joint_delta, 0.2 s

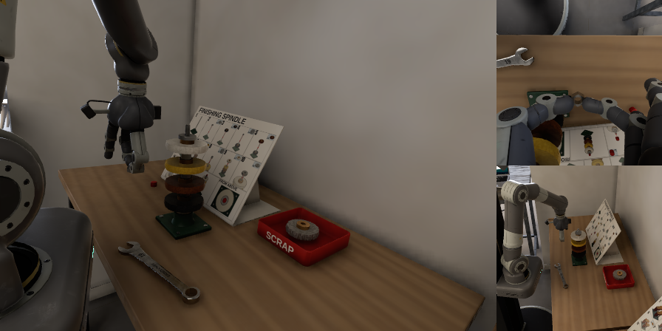R joints -50 7 15 123 -14 55 -53, 236 393 142, -1 8 -100, -21 97 8, 11, tips 0 -20 158, 30 105 171, 0 14 160, -30 100 173. Torso joints 630. Camera 199 -324 374, 42 86 -28, 91 -41 11

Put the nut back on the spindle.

R532454507487498588261489t500503499i500496502m500496498r500500500
